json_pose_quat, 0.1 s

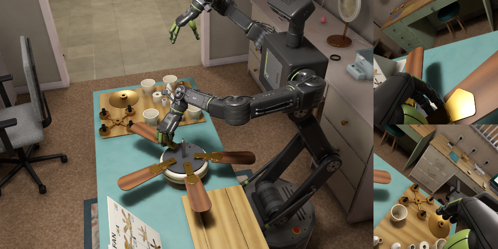R 406 -275 432, 0 0 -100, 100 0 0, 96, tips 15 -12 123, 21 106 124, 4 106 125, -13 107 122, -28 104 102. L 580 68 144, 2 -2 -100, -83 -56 -1, 23, tips 15 -27 124, 23 -66 125, 2 -64 124, -9 -40 59, -20 -38 54. Base. Camera 722 1291 1220, -15 -76 -63, -98 22 -4
{"right": {"position": [0.406, -0.275, 0.432], "rotation": [0.001, 0.708, 0.706, 0.000], "gripper": 0.096, "thumb": [0.015, -0.012, 0.123], "index": [0.021, 0.106, 0.124], "middle": [0.004, 0.106, 0.125], "ring": [-0.013, 0.107, 0.122], "little": [-0.028, 0.104, 0.102]}, "left": {"position": [0.580, 0.068, 0.144], "rotation": [0.004, 0.884, -0.468, 0.014], "gripper": 0.023, "thumb": [0.015, -0.027, 0.124], "index": [0.023, -0.066, 0.125], "middle": [0.002, -0.064, 0.124], "ring": [-0.009, -0.040, 0.059], "little": [-0.020, -0.038, 0.054]}, "base": [0.000, 0.000, 0.000]}

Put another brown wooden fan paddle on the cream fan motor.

{"right": {"rotation": [0.002, 0.708, 0.706, 0.000]}, "left": {"position": [0.580, 0.069, 0.141], "rotation": [0.011, 0.881, -0.471, 0.031], "gripper": 0.008, "thumb": [0.019, -0.069, 0.103], "index": [0.021, -0.044, 0.117], "middle": [0.005, -0.043, 0.114], "ring": [-0.010, -0.040, 0.058], "little": [-0.020, -0.038, 0.055]}}
